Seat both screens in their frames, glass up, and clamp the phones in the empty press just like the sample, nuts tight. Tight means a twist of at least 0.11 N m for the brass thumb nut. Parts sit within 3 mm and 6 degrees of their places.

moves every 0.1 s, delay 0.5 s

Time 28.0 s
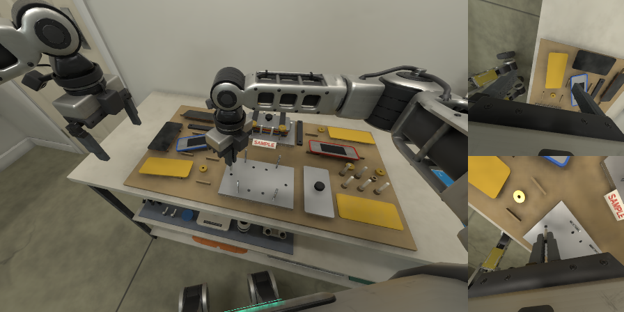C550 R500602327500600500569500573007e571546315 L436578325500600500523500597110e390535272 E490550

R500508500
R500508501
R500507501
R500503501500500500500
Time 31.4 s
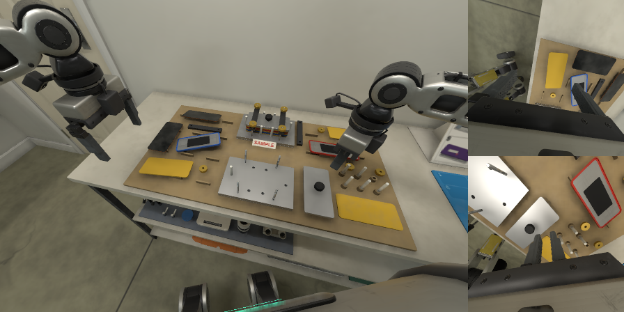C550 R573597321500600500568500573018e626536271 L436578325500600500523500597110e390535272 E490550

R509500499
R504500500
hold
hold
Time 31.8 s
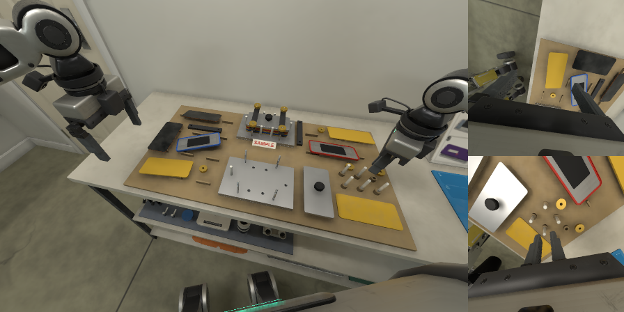C550 R596599319500600500568500573018e630532256 L436578325500600500523500597110e389535272 E490550

hold
hold
R504503496
R509507491
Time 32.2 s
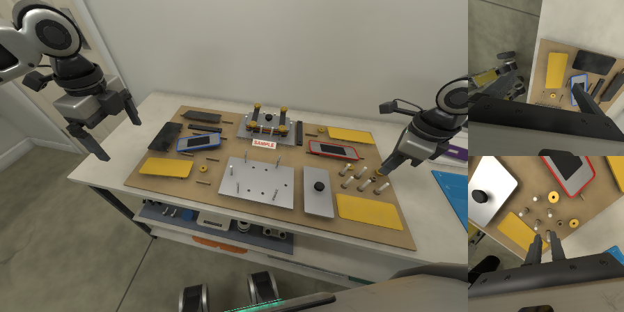C550 R601599318500600500568500573018e630532254 L436578325500600500523500597110e390535272 E490550

R513515488
R513523488
R509524492
R503519497
R500512500
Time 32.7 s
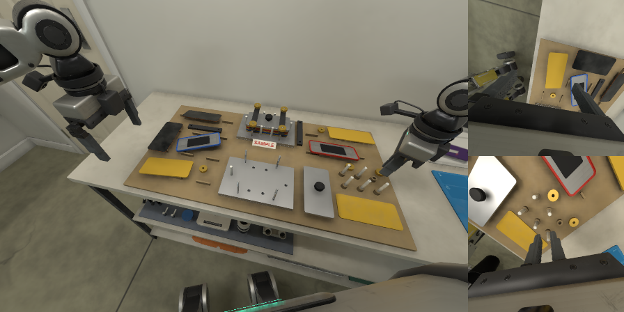C550 R603600317500600500568500573018e631531253 L436578325500600500523500597110e390535272 E490550

R500506500
R500502500
hold
hold
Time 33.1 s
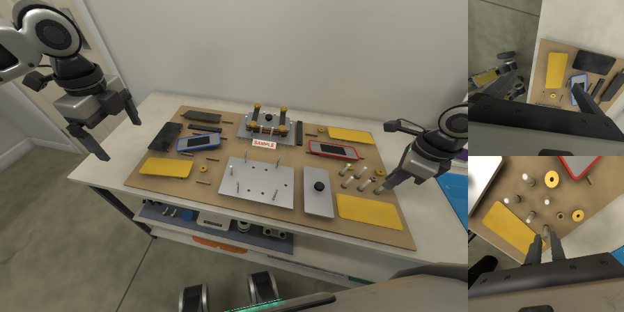C550 R607609313500600500568500573018e631530249 L436578325500600500523500597110e390535272 E490550

R500500500500500500482
hold
hold
hold
hold
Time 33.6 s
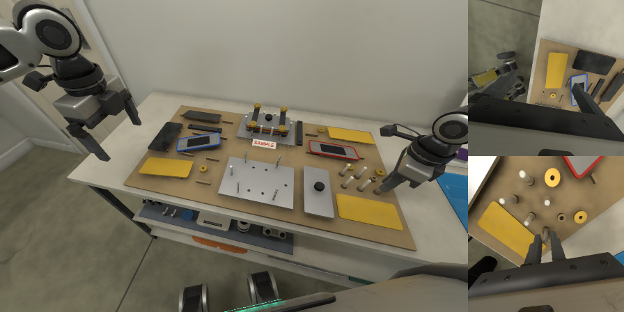C550 R607611313500600500568500573018e631530250 L436578325500600500523500597110e390535272 E490550

hold
R500493500
R500484500e502502494
R500472500
R498462501
R491459501
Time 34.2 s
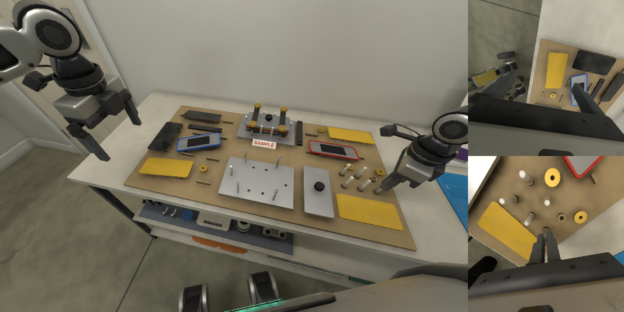C550 R607611313500600500568500573007e631530250 L436578325500600500523500597110e390535272 E490550

R480462504
R463476509
R448491513
R442499514
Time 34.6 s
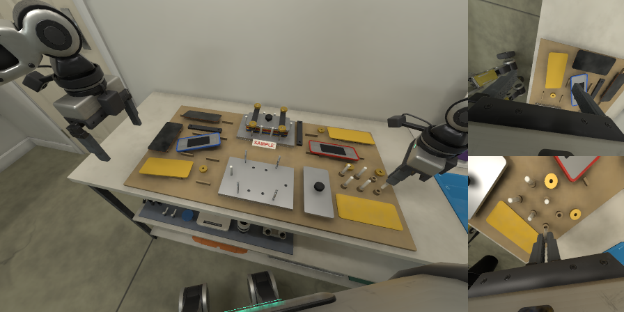C550 R607605313500600500568500573007e631531248 L436578325500600500523500597110e389535272 E490550

R442501513
R442500512
R442500513
R442499514e473506550
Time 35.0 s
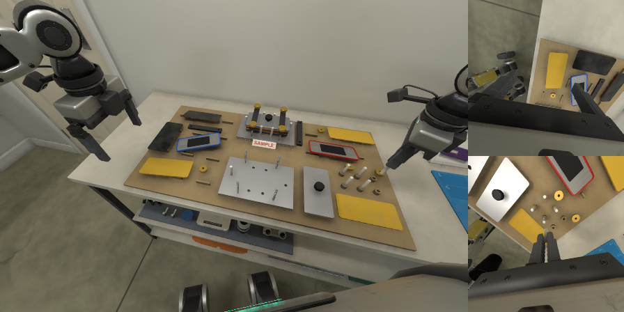C550 R598589315500600500569500573007e631531251 L436578325499600500523500597110e390535272 E490550

R443499513
R442499513
R442500513
R443499513
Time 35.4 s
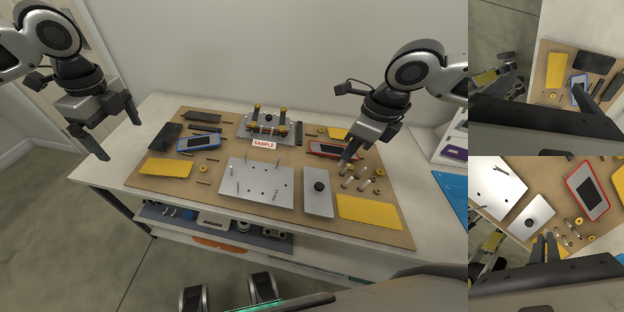C550 R569589322500600500568500573007e625536272 L436578325499600500523500597110e390535272 E490550

R445500512
R455506510
R467513508e473504514
R482521505
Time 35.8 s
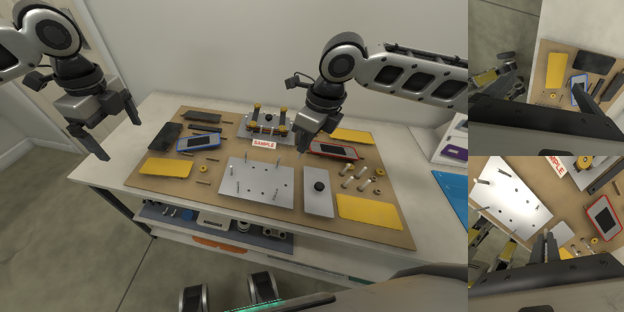C550 R543588328500600500569500573007e610539295 L436578325499600500523500597110e390535272 E490550

R493526502
R499524500
R500517500
R500510500
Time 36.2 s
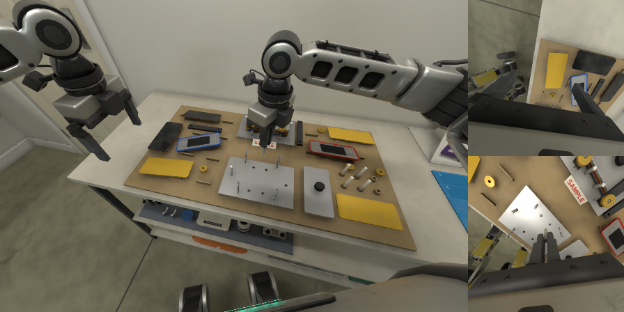C550 R521590332501600499569500573007e591541309 L436578325499600500523500597110e390535272 E490550

R500505500
hold
hold
hold
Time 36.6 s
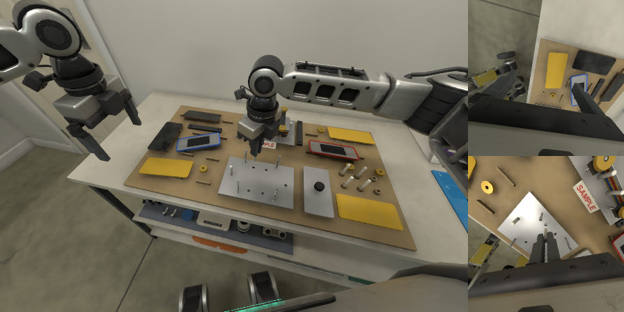C550 R518599333500600500568500573007e586545310 L436578325499600500523500597110e390535272 E490550

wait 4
R501506500
R501512500
R500513500
R500511500
R500509500
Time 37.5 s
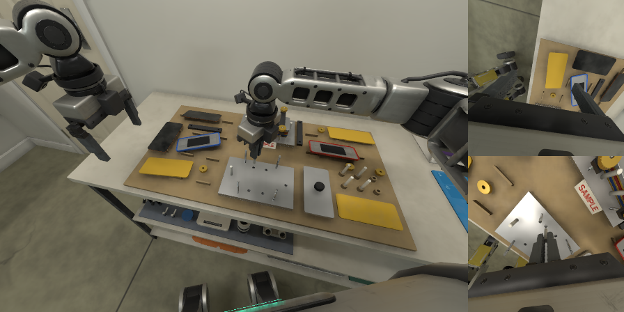C550 R518602333500600500568500573007e586546310 L436578325500600500523500597110e390535272 E490550

R500508500
R500508500
R500506500
hold
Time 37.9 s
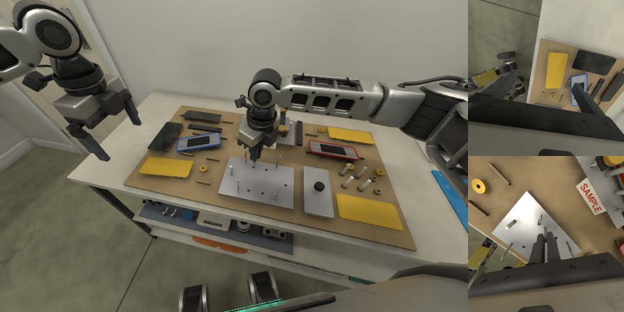C550 R518606333500600500568500573007e586548310 L436578325500600500523500597110e389535272 E490550

hold
hold
R500501500500500500515
R500501500500500500508
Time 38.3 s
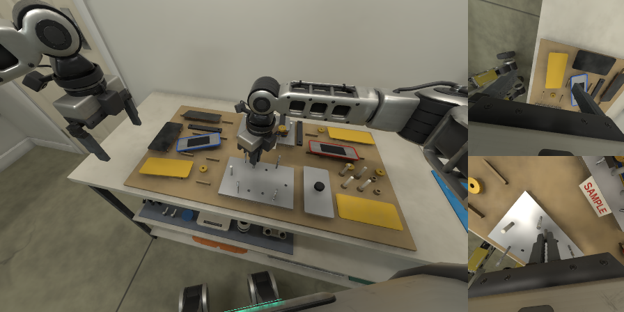C550 R518610333500600500568500573007e586550309 L436578325500600500523500597110e390535272 E490550

hold
hold
hold
hold
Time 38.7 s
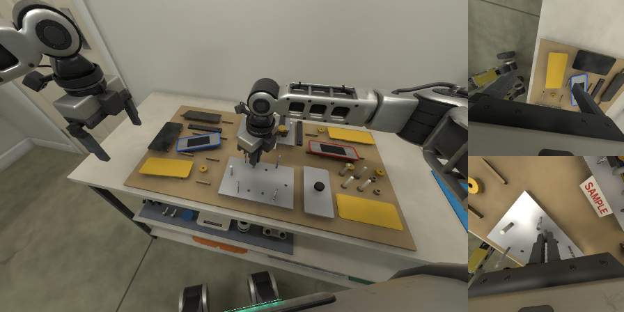C550 R518610333500600500568500573008e586550309 L436578325500600500523500597110e390535272 E490550

R500493500
R500485500
R501472500
R504464500500500500503e504481502
R519469500
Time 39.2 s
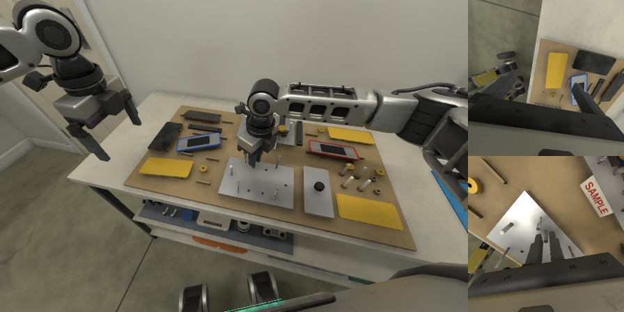C550 R518610333500600500569500573015e586550309 L436578325500600500523500597110e390535272 E490550

R537479500
R549492499
R555501499
R557505499
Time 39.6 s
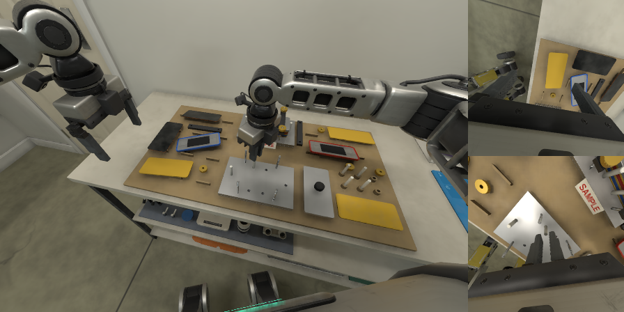C550 R518601333500600500568500573015e586547310 L436578325500600500523500597110e390535272 E490550

R557506499
R557505499
R557505498
R557505499
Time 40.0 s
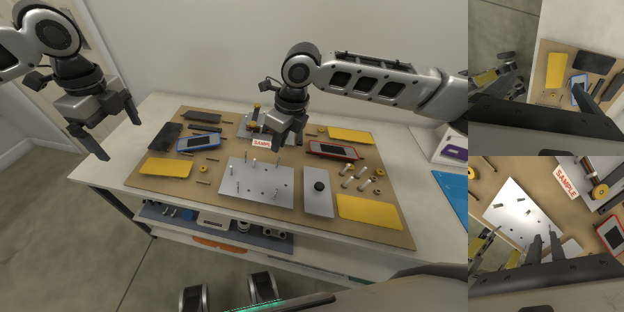C550 R532594333500600500568500573018e598542304 L436578325500600500523500597110e390535272 E490550

R556505499
R551504499
R543504499
R531503500
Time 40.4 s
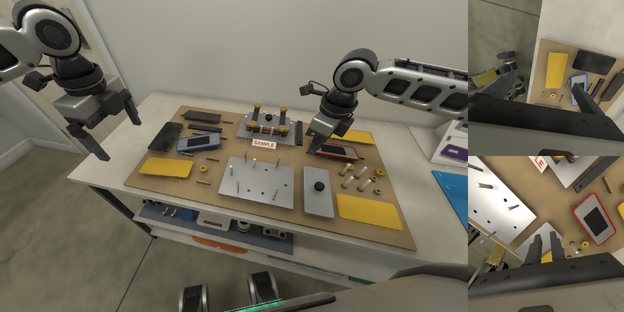C550 R561596332500600500568500573018e615541289 L436578325500600500523500597110e390535272 E490550

R520502500
R511501500
R506500500
R503500500
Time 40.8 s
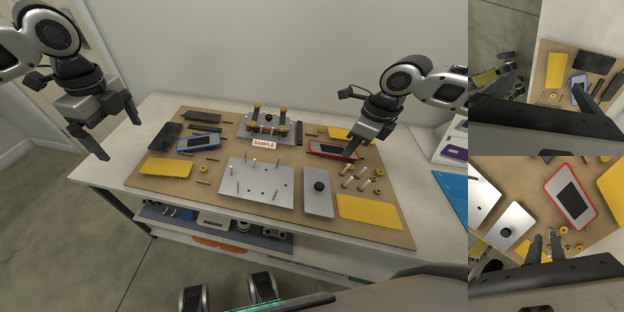C550 R582598332499600500568500573018e624538274 L436578325500600500523500597110e389535272 E490550

hold
hold
hold
hold
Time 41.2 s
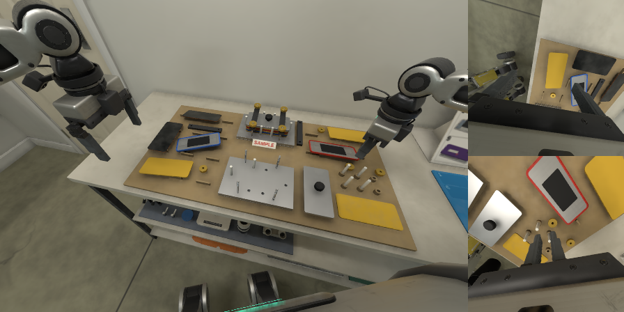C550 R592599332500600500568500573018e627537269 L436578325500600500523500597110e390535272 E490550

R504502496
R509506491
R513516488
R513524488
R509523492
R503518497
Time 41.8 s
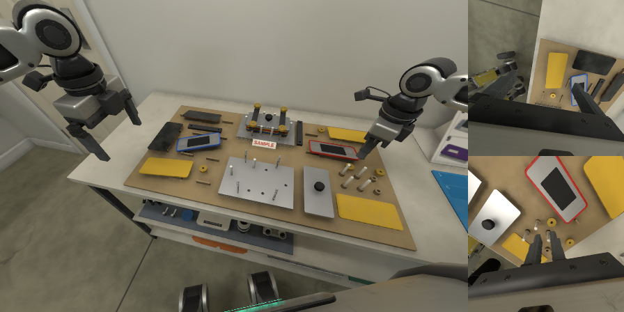C550 R593599332500600500568500573018e627536268 L436578325500600500523500597110e390535272 E490550

R500512499
R500507500
hold
hold
